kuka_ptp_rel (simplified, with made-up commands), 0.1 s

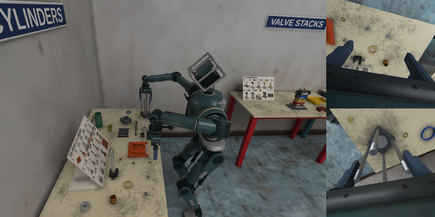R joints 106 72 -107 89 -85 89 -60, 453 -456 182, 0 0 -100, 97 -25 0, 91. L joints -25 120 31 102 117 -87 25, 413 380 294, 0 0 -100, 0 100 0, 110. Torso joints 393. Base. Camera 474 1135 967, -11 -87 -48, -99 9 5

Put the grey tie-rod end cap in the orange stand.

R: PTP_REL {A1 1.16, A2 0.06, A3 0.82, A4 0.19, A5 0.20, A6 1.89, A7 0.19}
R: GRIP(83.1)
L: PTP_REL {A1 0.26, A2 -0.29, A3 -0.10, A4 0.16, A5 -0.13, A6 -0.11, A7 -0.02}
